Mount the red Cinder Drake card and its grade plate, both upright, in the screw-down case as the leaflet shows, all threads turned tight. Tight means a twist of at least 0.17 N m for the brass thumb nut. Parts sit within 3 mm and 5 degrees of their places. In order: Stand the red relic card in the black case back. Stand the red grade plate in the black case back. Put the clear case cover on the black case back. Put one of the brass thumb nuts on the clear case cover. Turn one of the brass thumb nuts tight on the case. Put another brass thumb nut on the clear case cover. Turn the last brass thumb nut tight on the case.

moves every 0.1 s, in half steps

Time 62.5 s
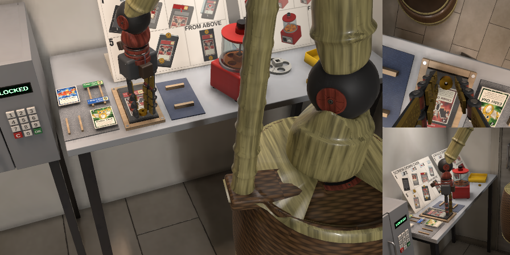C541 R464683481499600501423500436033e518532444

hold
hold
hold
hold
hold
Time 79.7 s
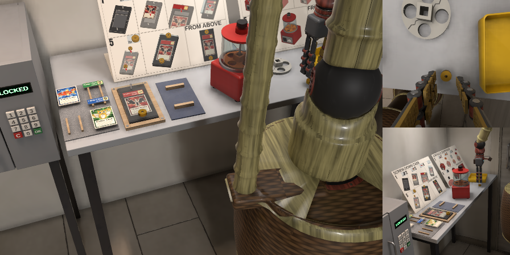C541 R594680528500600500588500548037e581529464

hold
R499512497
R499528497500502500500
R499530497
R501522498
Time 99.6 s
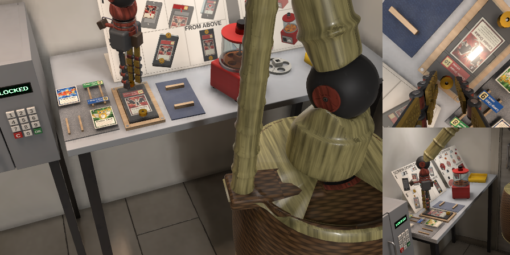C541 R451683516499600500465500406033e512544462

R503496499502392501500
R503496499502390501500
R503496499503390499500
R501496498503390499500
R501496498500390500500
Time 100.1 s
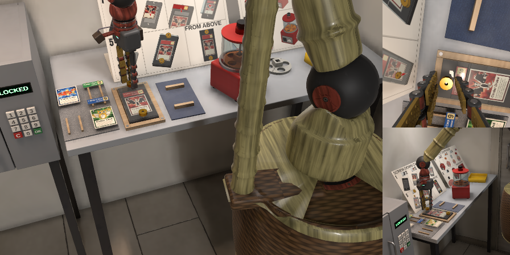C541 R451683516499600501562502421033e512544461

R504496497500390500500
R503496499500390500500
R504496497502390501500
R501496498502390501500
R503496499500390500500
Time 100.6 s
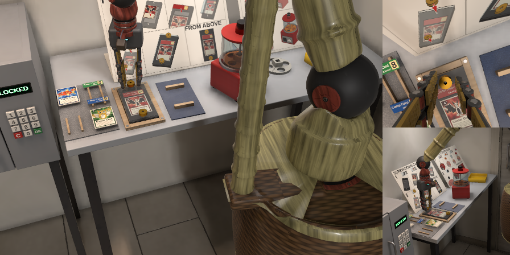C541 R452683516498600501599502512033e512544461

R501496498500390500500
R503498499502390501500
R504498497502390501500
R504496497502390501500
R501496498502390501500
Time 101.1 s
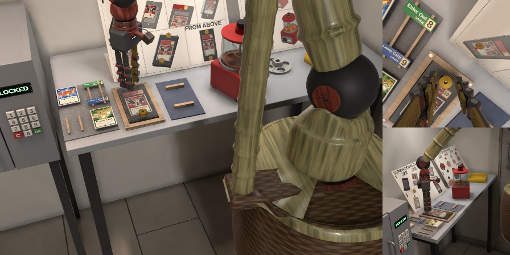C541 R452683516498600500541500591033e512544462

R501496498503390499500
R501496498503390499500
R503496499502390501500
R504496497500392500500
R504496497500392500500
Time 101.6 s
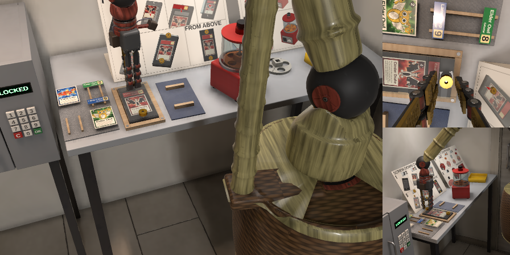C541 R452683516499600500444499583033e512545462

R501496498502390501500
R503496499502390501500
R504496497502390501500
R501496498502390501500
R501496498502390501500
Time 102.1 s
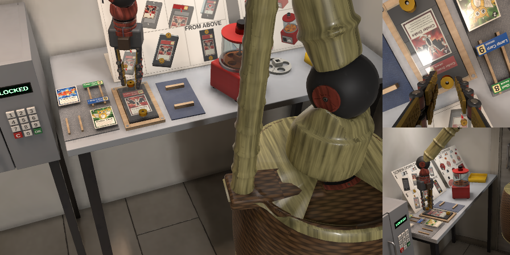C541 R451683516499600500400499495033e512545462

R503496499500398500486
R504496497500434500500
R503496499502472501500
hold
R502494496500500500500
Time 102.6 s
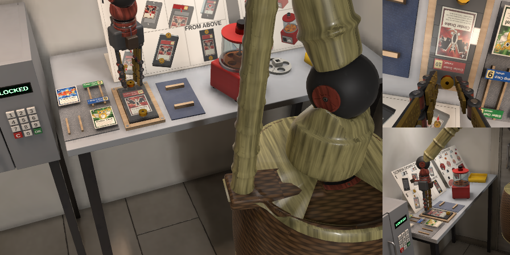C541 R452683516499600501416499446031e512545462

hold
R503496499
hold
hold
R504496500500546500500
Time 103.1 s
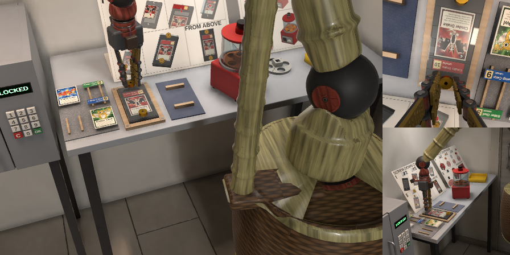C541 R451683516499600500416499446023e512545462

R504496500500592500500
R504496500500610500500
R504496500498610499500
R504496500498610499500
R504496500498612499500
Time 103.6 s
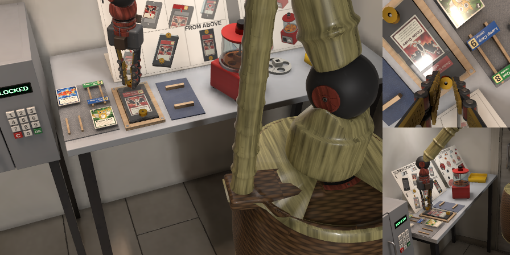C541 R451683516498600500407498536023e512545462

R505496498500612500500
R505496498498612499500
R505498498498612499500
R505498498498612499500
R505496498498610499500
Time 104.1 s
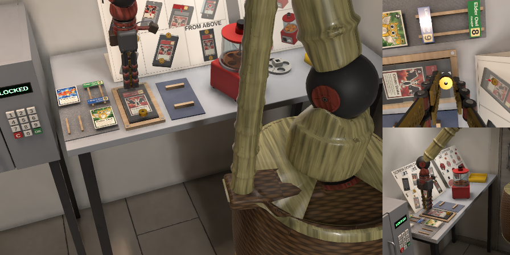C541 R451683516498600501482499598023e512544462

R505496498498610499500
R505498498498612499500
R505498498498612499500
R505496498498612499500
R505496498498612499500
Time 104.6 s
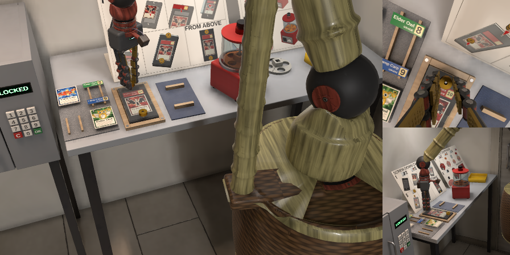C541 R451683516498600501575501566023e512544462

R504496497498610499500
R504496497499610502500
R504496497499612502500
R504498497500610500500
R503498499498610499500
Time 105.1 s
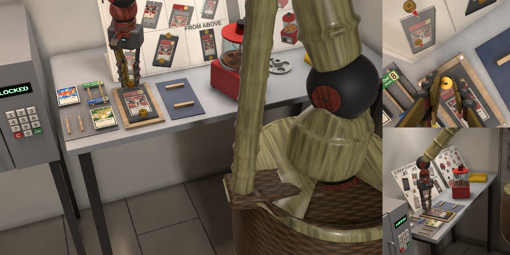C541 R451683516499600501596502471023e512544461

R503496499497610501500
R503496499500610500500
R503496499500610500500
R503498499500610500500
R503498499500610500500
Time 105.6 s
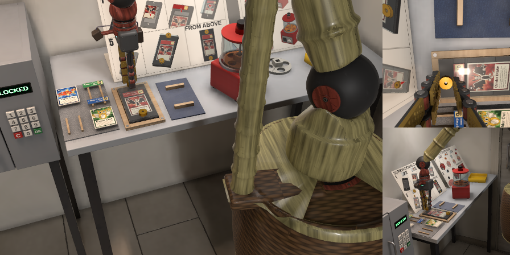C541 R451683516499600501524501403023e512545462

R503498499498608499500
R503498499498602499510
R504496500500568500500
R504496500500530500500
R504496500500508500500
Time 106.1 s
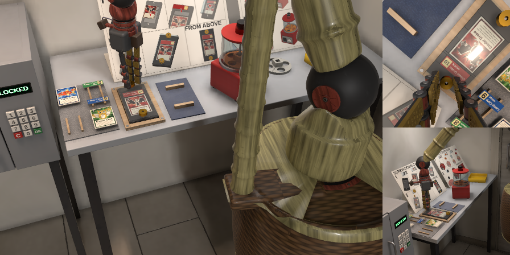C541 R452683516499600500454500411028e512545462

hold
hold
hold
hold
hold
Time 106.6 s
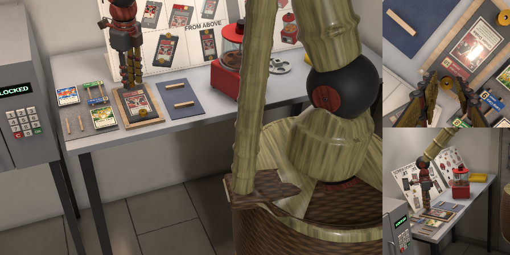C541 R452683516499600500454500411033e511545462

R501498498502456501500
R501498498502410501500
R504496497500392500500
R503494499500390500500
R503496499502390501500
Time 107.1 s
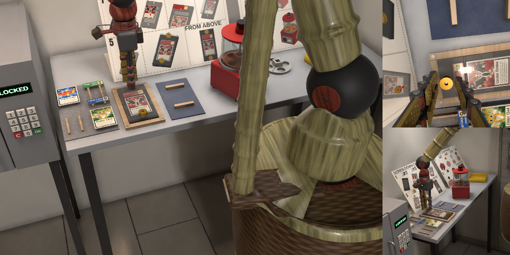C541 R451683516499600500535501406033e511545462

R501496498502390501500
R502496496500390500500
R503496499500390500500
R503498499500390500500
R503496499499390502500
